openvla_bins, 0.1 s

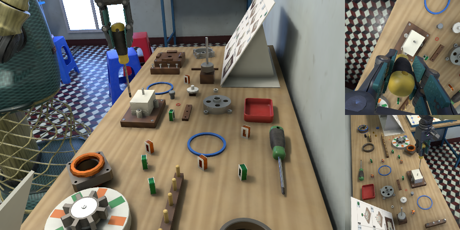R -130 -192 710, 8 85 52, 100 -8 -1, 31. Camera 423, -8 -86 -51

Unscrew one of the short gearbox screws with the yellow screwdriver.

131 128 128 130 158 144 48
